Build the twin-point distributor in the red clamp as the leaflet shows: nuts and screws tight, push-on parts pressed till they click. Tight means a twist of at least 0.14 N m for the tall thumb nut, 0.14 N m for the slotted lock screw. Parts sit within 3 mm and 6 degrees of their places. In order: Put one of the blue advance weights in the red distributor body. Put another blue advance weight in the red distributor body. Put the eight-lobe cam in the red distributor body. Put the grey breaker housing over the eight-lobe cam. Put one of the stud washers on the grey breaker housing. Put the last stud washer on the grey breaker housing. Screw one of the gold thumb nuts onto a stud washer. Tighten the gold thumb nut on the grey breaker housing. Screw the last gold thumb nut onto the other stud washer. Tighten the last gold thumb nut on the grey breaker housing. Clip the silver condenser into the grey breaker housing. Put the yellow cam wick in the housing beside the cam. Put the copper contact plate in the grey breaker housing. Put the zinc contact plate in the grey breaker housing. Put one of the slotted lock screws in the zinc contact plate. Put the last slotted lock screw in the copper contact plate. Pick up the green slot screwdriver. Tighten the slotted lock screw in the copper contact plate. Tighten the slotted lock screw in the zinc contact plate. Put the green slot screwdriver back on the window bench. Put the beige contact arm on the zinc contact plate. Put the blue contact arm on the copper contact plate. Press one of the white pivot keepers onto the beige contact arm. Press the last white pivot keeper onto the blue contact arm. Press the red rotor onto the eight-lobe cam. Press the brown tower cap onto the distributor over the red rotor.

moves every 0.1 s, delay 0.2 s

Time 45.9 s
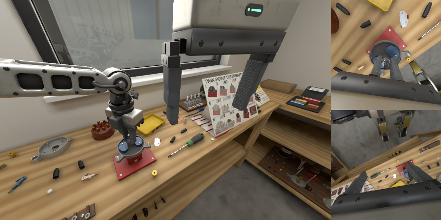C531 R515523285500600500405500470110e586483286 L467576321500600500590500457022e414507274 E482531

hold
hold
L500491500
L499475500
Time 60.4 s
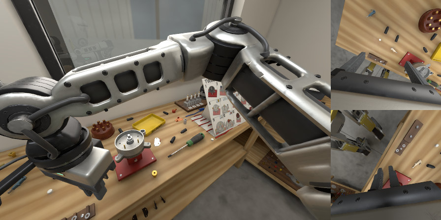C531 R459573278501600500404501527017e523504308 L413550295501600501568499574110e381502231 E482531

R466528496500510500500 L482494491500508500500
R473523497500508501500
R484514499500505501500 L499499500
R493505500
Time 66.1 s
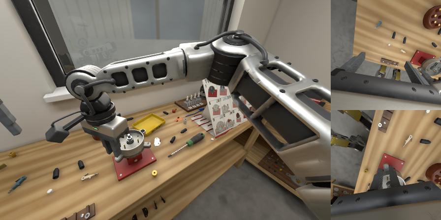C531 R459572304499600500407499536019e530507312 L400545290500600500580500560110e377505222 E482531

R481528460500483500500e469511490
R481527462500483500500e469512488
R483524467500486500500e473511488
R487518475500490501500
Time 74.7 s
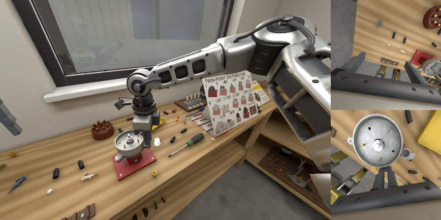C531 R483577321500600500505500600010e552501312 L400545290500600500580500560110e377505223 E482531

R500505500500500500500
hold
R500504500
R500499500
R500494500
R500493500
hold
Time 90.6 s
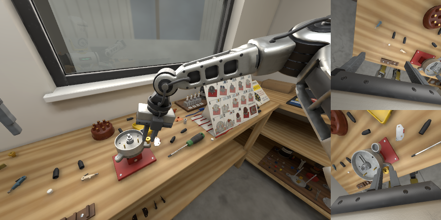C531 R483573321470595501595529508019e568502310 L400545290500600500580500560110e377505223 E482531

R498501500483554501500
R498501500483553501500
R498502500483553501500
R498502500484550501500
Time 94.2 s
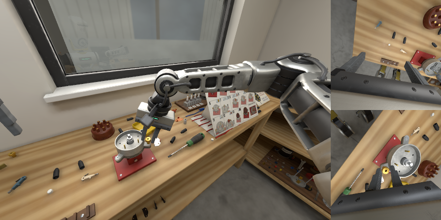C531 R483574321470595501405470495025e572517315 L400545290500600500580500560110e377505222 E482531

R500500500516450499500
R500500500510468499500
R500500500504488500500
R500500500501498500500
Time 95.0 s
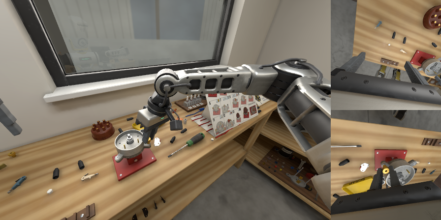C531 R483574321470595501438481424019e572519316 L400545290500600500580500560110e377505222 E482531

R500500500499504500500
R500500500493522500500e500495499
R500500500486542501500
R500500500482552502500
R500500499482553502500e501494498
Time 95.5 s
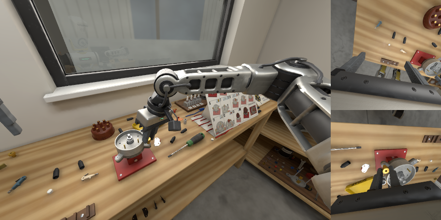C531 R483574321470595502429479433019e571518315 L400545290500600500580500560110e377505223 E482531

R499501499482553502500
R499501499482554502500
R499501499483554502500
R498501499483554502500e499493498
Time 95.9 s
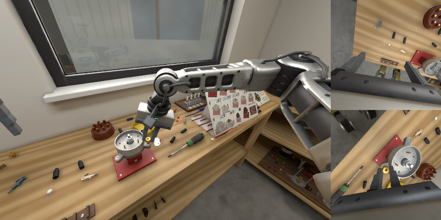C531 R483574321471596502405471507019e571515315 L400545290500600500580500560110e377505223 E482531

R498501499483554502500
R498501500483553502500
R498501500483553501500e498490497
R498501500483554501500
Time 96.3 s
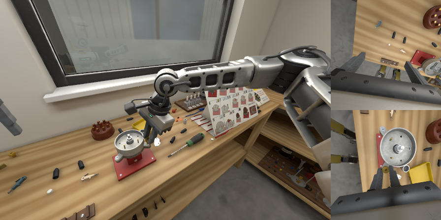C531 R483574321470595501441480578019e571513314 L400545290500600500580500560110e377505223 E482531

R498501500483554501500
R498501501483554501500
R498501501482554501500
R498500501482554501500e497489496
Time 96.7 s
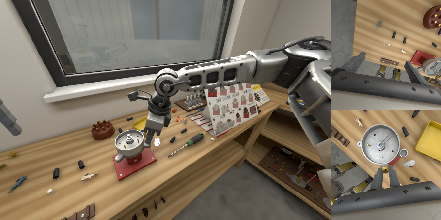C531 R483573320470595502515503599018e571509313 L400545290500600500580500560110e377505223 E482531

R498501501482554502500
R498501501483554502500
R498501501483554502500
R498502501483554502500e496488495
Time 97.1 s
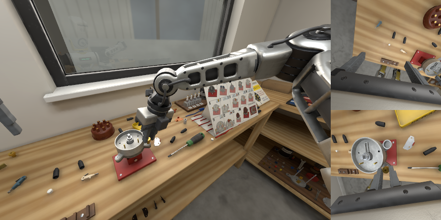C531 R483573320470596501579524556019e569504311 L400545290500600500580500560110e377505223 E482531

R498502501482554502500
R498502501483553501500
R499502501483553501500
R499502501483554501500e493485493
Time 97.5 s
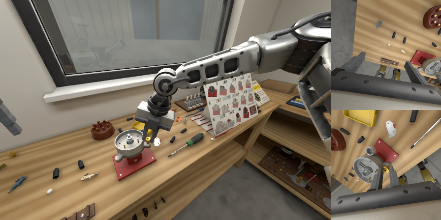C531 R483573320470595501593530477019e568500309 L400545290500600500580500560110e377505223 E482531

R499502501483554501500
R499502501484550500500
R499502501490532500500
R499502501496513500500
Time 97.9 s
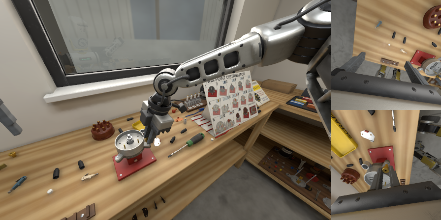C531 R483573320469595501547516413018e565494306 L400545290500600500580500560110e377505223 E482531

hold
hold
R499502501500499500510
R499502501500499500508
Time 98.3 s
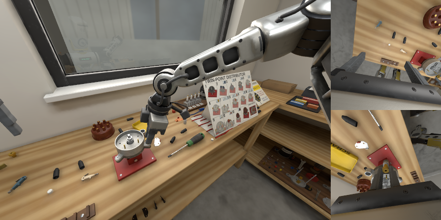C531 R483573320470595501520507402018e564491305 L400545290500600500580500560110e377505223 E482531

hold
hold
R500500499502496500500
R500500500507478500500
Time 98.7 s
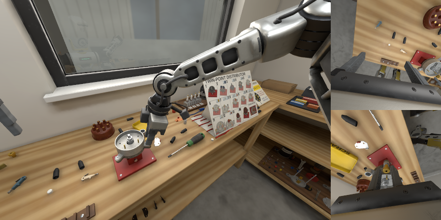C531 R483574321470595501520507402026e564492305 L400545290500600500580500560110e377505222 E482531

R500500500513458500500
R500500500516449500500
R500500500517447499500
R500500500518446499500
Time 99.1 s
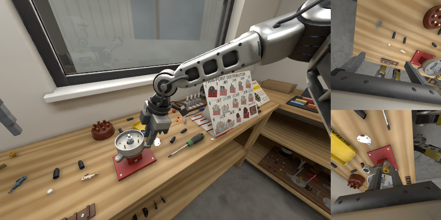C531 R483574321469595501549516414026e565495307 L400545290500600500580500560110e377505223 E482531

R500500500517446500500e505512505
R500500500517446500500
R500500500517447500500
R500500500517447499500
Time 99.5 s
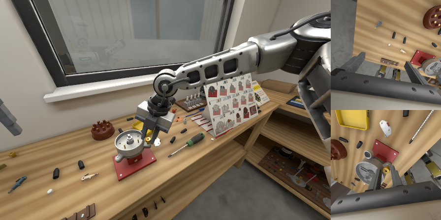C531 R483574320470595501593530480026e568500309 L400545290500600500580500560110e377505222 E482531

R500501500517446499500
R500501500517446500500e501510504
R500500500517447500500
R500499500517447500500
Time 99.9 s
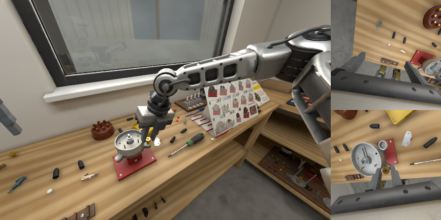C531 R483573321470595501578524558026e570506312 L400545290500600500580500560110e377505223 E482531

R500500500517446500500
R500500500518446499500e501507502
R500500500518446499500
R500500500517446499500
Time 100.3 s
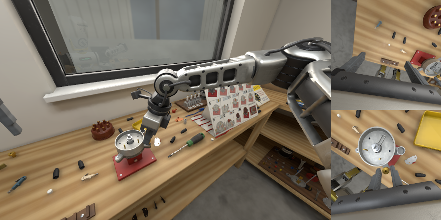C531 R483574321469595501513503599026e571510313 L400545290500600500580500560110e377505223 E482531

R500501500516447500500e501507502
R500500500517447500500
R500500500517446499500
R500500500517446499500
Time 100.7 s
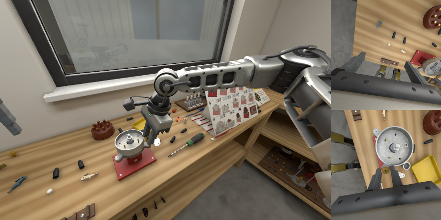C531 R483573321469595501440480577026e571513314 L400545290500600500580500560110e377505222 E482531

R500500500517446500500e501504501
R500500500517446500500
R500500500517446499500
R500501500517447499500
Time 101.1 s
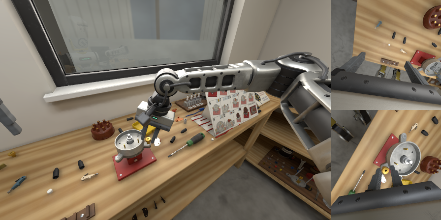C531 R483573320469595501405469505026e572516315 L400545290500600500580500560110e377505222 E482531

R500500500516450500500
R500500500510468500500
R500500500504488500500
R499500500501498500500
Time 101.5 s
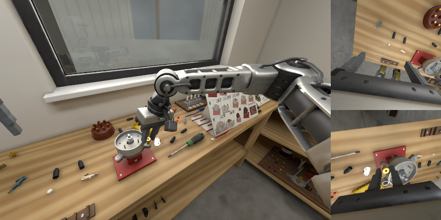C531 R483574320469595501430478432026e572519315 L400545290500600500580500560110e377505222 E482531

R500500500500500500491
hold
hold
hold
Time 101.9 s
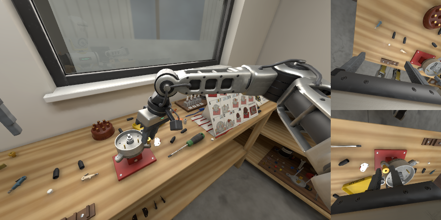C531 R483574321469595501438481424024e572520316 L400545290500600500580500560110e377505223 E482531

R500500500499504500500
R500500500493522500496e500495499
R500500500487541500500
R500500500483551501500
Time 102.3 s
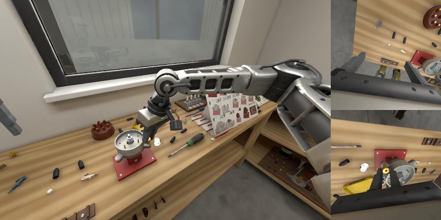C531 R483574321470595501436481425019e572520316 L400545290500600500580500560110e377505223 E482531

R500500499482554501500e501493498
R499500499482554501500
R499500499483554501500
R499500499483554502500e500494498
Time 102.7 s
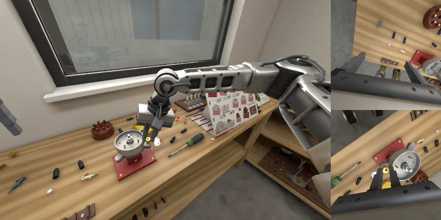C531 R483574321470595501405470487020e571517315 L400545290500600500580500560110e377505222 E482531

R498500499483554502500
R498500499483553501500
R498500500483553501500e499492498
R498501500483554501500
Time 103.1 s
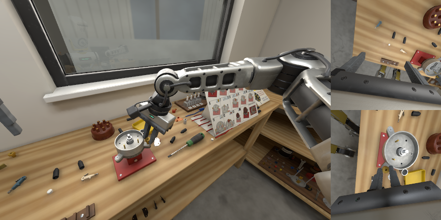C531 R483574321470595501427476564019e571514314 L400545290500600500580500560110e377505223 E482531

R498501500483554501500
R498501501483554501500e498491497
R498500501484554501500
R498499501484554501500
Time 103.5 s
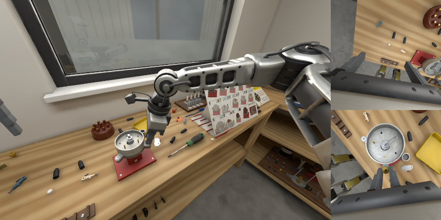C531 R483574320470595501495498600019e571511313 L400545290500600500580500560110e377505223 E482531

R499499501483554501500
R499500501483554502500e498489496
R499500501483554501500
R499500500483553501500
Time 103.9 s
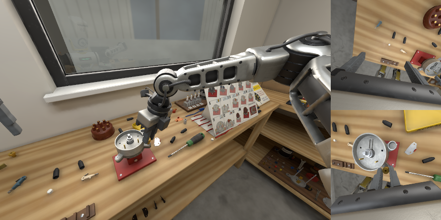C531 R483574320470595501567520572019e570507312 L400545290500600500580500560110e377505223 E482531

R499501500483553501500
R499501500483554501500e496487494
R499501500483554501500
R498500500483554501500
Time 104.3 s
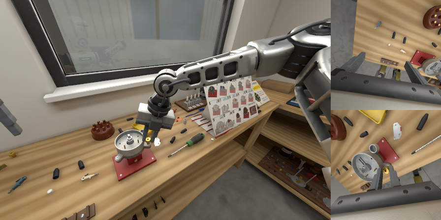C531 R483574321470595501595530498019e569502310 L400545290500600500580500560110e377505223 E482531

R498500500483554501500
R498501500483554501500e492484492
R498501500484550501500
R498500500490532501500
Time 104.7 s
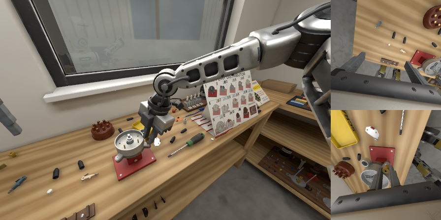C531 R483573320470595501563521425019e566496307 L400545290500600500580500560110e377505223 E482531

R498500500496512501500
hold
hold
R499500501500499500507
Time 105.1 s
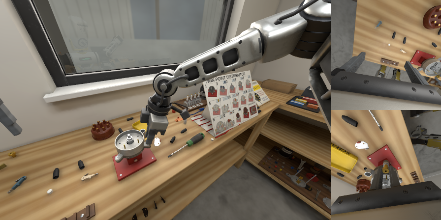C531 R483574320470595501520507402018e564492305 L400545290500600500580500560110e377505223 E482531

hold
hold
hold
R500500499504488500500
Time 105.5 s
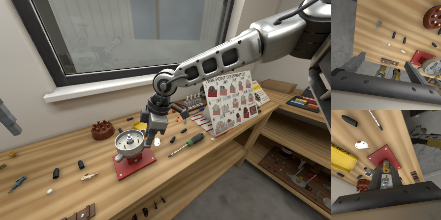C531 R483574321470595501520507402025e564492305 L400545290500600500580500560110e377505223 E482531

R500500499511467500500
R500500500515452500500
R500500501517447500500
R500500500517447500500
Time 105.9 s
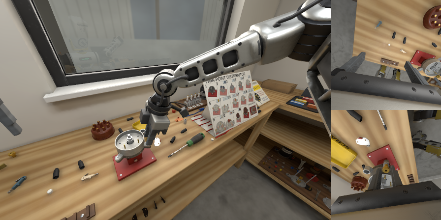C531 R483574320470595501541514410025e565494306 L400545290500600500580500560110e377505223 E482531

R500500499517447499500
R500500500517447499500e503510505
R500501501517446500500
R500500500517446500500
